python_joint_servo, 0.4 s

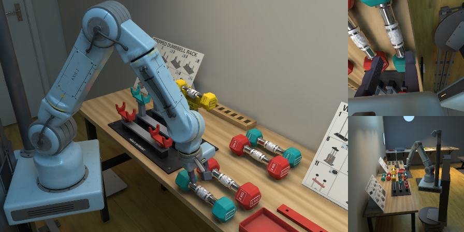R joints 29 28 0 121 9 30 -165, 459 -195 111, 14 6 -99, -90 -40 -16, 41. Torso joints 511. Base. Camera 234 -951 745, 19 86 -47, 97 -23 -2
arm.servo_j([0.510, 0.496, 0.002, 2.116, 0.159, 0.520, -2.888])
arm.gripper.move(0.041)
torso.move(0.511)
base.move(0.000, 0.000, 0.000)

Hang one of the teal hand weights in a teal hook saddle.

arm.servo_j([0.560, 0.559, 0.079, 2.096, 0.132, 0.446, -2.821])
torso.move(0.512)
